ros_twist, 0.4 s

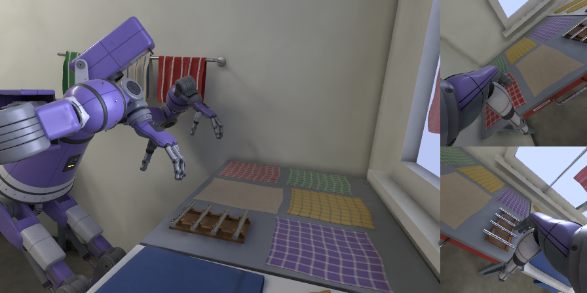R 465 -103 921, 0 0 -100, 100 0 0, 96, tips 15 -12 123, 21 106 124, 4 106 125, -13 107 122. L 415 329 953, 0 0 -100, -100 0 0, 96, tips 15 12 123, 21 -106 124, 4 -106 125, -13 -107 122. Base. Camera 840 -755 1157, -31 93 -21, 94 32 6

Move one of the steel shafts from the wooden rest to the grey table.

right_twist: {linear: {x: 0.000, y: 0.000, z: 0.000}, angular: {x: 0.00, y: 0.00, z: 0.00}}
right_gripper: {position: 0.096}
right_thumb: {thumb_x: 0.000, thumb_y: 0.000, thumb_z: 0.000}
right_index: {index_x: 0.000, index_y: 0.000, index_z: 0.000}
right_middle: {middle_x: 0.000, middle_y: 0.000, middle_z: 0.000}
right_ring: {ring_x: 0.000, ring_y: 0.000, ring_z: 0.000}
left_twist: {linear: {x: 0.000, y: 0.000, z: 0.000}, angular: {x: 0.00, y: 0.00, z: 0.00}}
left_gripper: {position: 0.096}
left_thumb: {thumb_x: 0.000, thumb_y: 0.000, thumb_z: 0.000}
left_index: {index_x: 0.000, index_y: 0.000, index_z: 0.000}
left_middle: {middle_x: 0.000, middle_y: 0.000, middle_z: 0.000}
left_ring: {ring_x: 0.000, ring_y: 0.000, ring_z: 0.000}
cmd_vel: {linear: {x: 0.004, y: 0.010}, angular: {z: 0.016}}
